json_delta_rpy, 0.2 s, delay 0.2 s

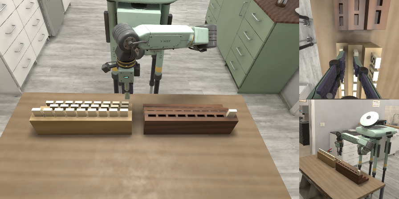R 572 -44 157, 0 1 -100, 100 0 0, 18. Base. Camera 1135 -19 742, -67 8 -74, 4 100 7

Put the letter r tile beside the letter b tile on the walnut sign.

{"arm": {"position": {"x": -8.3, "y": -48.7, "z": -5.7}}}
